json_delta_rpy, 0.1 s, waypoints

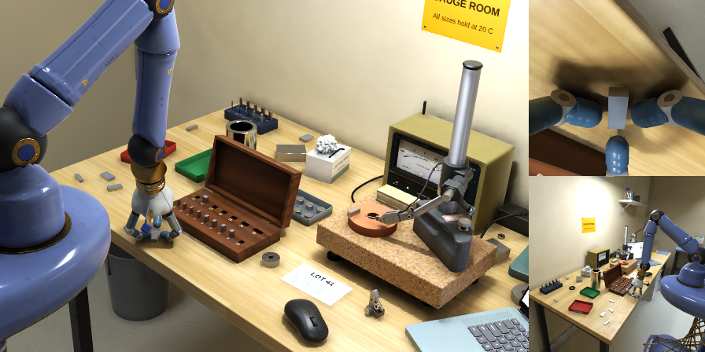R 401 74 5, 19 18 -97, -25 96 13, 25, tips 0 -21 132, 18 10 132, -17 10 132. Base. Camera -467 -1067 942, 64 60 -48, 70 -71 3

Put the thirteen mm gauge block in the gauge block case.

{"arm": {"position": {"x": 0.1, "y": -1.1, "z": 18.7}, "rotation": {"roll": 0.0, "pitch": 0.0, "yaw": 0.2}, "thumb": {"thumb_x": 0.0, "thumb_y": 0.1, "thumb_z": 0.0}, "index": {"index_x": 0.2, "index_y": 0.0, "index_z": 0.0}, "middle": {"middle_x": -0.1, "middle_y": -0.1, "middle_z": 0.1}}, "base": {"forward": -0.3, "left": -0.2, "turn_left": 0.0}}
